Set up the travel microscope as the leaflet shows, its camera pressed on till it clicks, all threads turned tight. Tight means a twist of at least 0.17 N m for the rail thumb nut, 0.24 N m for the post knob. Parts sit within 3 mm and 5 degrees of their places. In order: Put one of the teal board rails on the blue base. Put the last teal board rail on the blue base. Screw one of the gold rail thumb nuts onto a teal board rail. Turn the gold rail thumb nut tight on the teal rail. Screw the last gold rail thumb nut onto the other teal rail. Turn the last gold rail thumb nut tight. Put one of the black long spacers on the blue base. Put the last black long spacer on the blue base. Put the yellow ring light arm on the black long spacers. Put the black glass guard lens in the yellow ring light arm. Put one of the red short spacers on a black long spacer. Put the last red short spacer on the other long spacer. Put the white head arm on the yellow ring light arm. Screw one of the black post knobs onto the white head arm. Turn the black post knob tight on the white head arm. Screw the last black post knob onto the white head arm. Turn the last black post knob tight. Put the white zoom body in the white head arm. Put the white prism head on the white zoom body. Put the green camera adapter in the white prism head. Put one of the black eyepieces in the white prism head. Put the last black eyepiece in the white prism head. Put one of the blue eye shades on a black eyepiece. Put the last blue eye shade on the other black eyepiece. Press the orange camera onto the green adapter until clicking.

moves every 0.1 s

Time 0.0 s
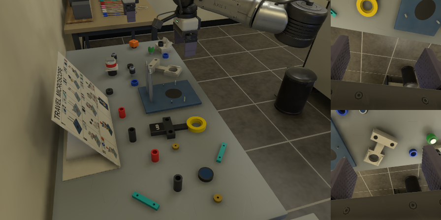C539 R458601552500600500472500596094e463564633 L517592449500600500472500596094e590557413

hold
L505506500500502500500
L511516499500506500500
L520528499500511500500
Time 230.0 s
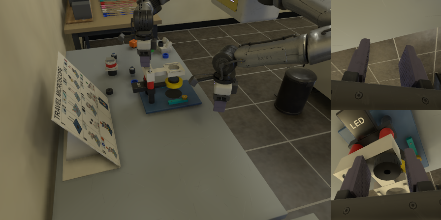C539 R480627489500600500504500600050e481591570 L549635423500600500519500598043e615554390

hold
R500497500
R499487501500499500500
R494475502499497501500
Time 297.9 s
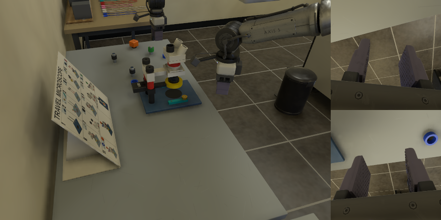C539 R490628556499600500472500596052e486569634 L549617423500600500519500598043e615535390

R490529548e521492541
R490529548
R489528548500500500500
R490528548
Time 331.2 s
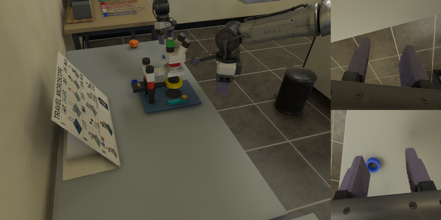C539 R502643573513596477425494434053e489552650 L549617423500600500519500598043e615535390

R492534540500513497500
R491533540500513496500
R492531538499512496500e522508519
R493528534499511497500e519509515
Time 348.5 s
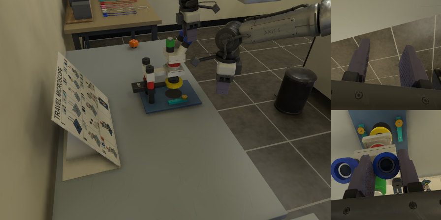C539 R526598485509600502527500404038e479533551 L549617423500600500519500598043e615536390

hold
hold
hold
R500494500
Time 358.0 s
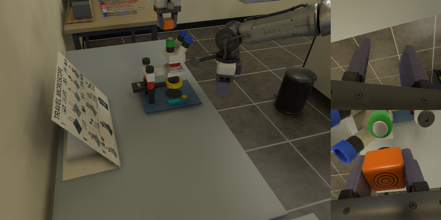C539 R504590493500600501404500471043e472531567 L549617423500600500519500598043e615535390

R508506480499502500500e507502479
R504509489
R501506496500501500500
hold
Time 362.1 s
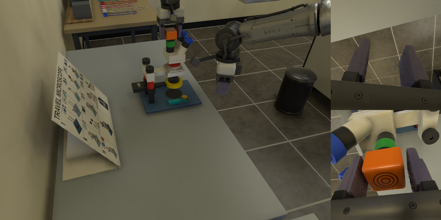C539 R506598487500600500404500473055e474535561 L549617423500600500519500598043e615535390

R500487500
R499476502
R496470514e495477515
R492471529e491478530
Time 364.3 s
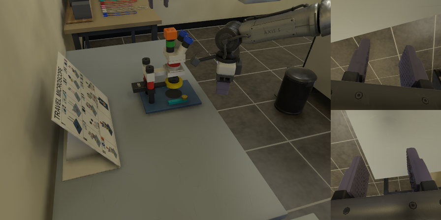C539 R494581531500600500404500473055e469524608 L549617423500600500519500598043e615536390

done
